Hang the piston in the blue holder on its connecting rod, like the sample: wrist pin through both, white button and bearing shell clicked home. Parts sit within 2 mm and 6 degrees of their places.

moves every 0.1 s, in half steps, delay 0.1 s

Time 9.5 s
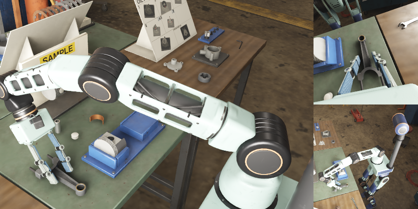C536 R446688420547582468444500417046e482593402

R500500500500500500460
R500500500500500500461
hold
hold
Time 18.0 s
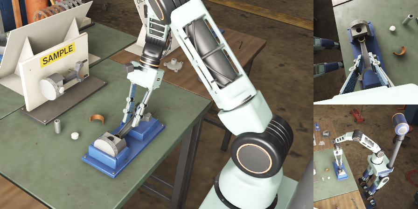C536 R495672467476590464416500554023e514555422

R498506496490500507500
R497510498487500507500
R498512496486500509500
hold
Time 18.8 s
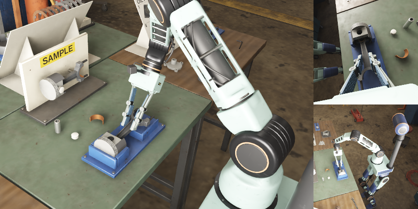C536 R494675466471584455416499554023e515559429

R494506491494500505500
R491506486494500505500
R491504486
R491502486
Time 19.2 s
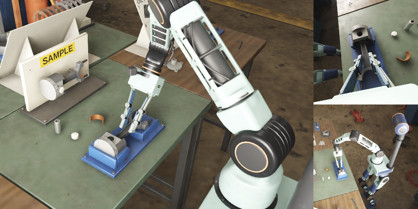C536 R493677464468582452416499554023e515561431

R494500488
R498498493
hold
hold
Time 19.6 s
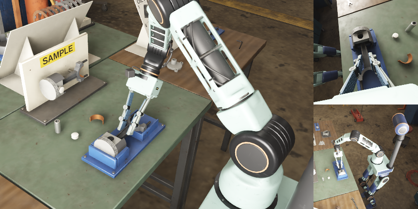C536 R492677462468582452416499554023e514560430

R500500500500500500517
hold
hold
hold
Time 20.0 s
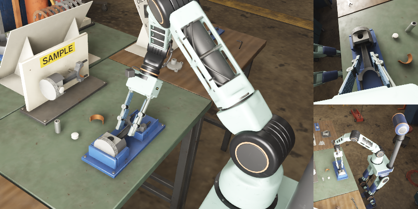C536 R492677462468582452416499554040e514560430

R500498500
R499486502500502500500
R494472501499508502500
R476458505499520502500
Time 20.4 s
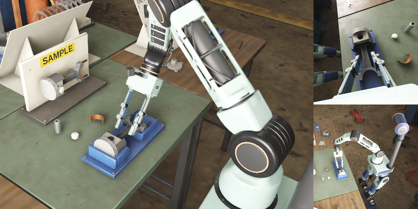C536 R491675462467582452417499555040e515560430

R456450509498530503500
R436456511498534503500e502480471
R425466513498536503500e493488472
R418478515498538503500
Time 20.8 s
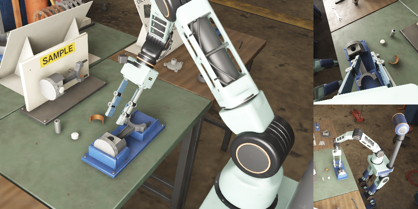C536 R481666464456580459431499572040e517554424

R417486517496538505500
R417494517496538505500
R417500517499538504500
R415508515499538504500
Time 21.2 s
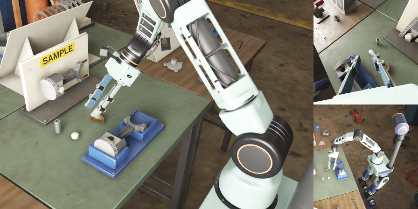C536 R463663468444578471454500589040e514553420

R419514516499536504500
R432524513499532504500e474514485
R449528511500528503500
R470526507500520503500
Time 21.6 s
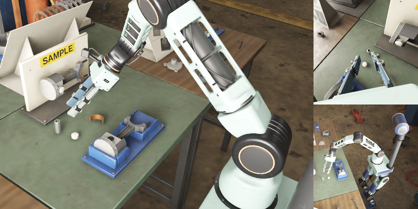C536 R447666471437576485477500597040e510555417

R488520503500512503500
R499512502500506500500
hold
R500502500
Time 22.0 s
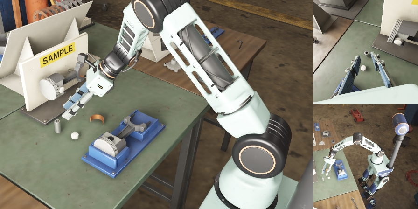C536 R444670471436576490485500599040e507557416

hold
hold
hold
R493508500
R481518498
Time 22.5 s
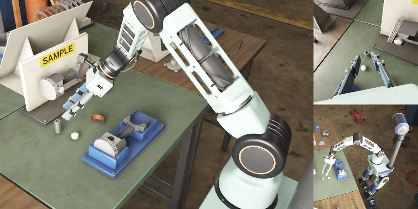C536 R444670471436576490485500599040e507557416

R471528498
R466534499
R468532498
R477528497
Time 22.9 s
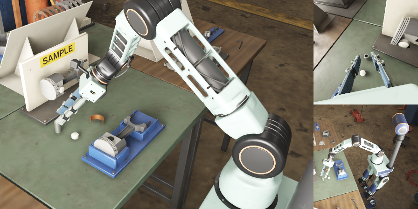C536 R437677471436576490485501599040e504562417

R484518498
R491508498
R496504499
hold
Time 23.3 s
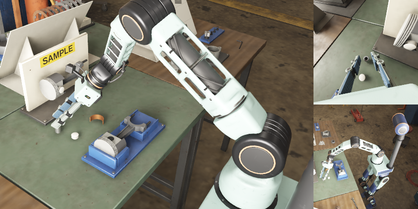C536 R434680471436576490485500599040e501565418

hold
hold
R500500500500500500460
hold
hold
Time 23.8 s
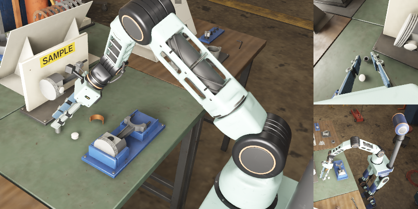C536 R434680471436576490485500599035e501565418

hold
hold
hold
R502492501
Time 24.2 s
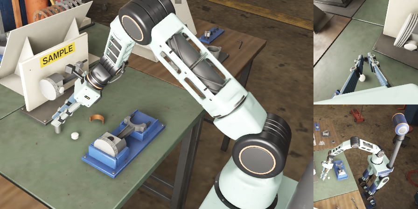C536 R434680471436576490485500599019e501565418

R503478500500498500500
R511456496500492500500
R529432489500484500500e524462485
R551426483500480500500
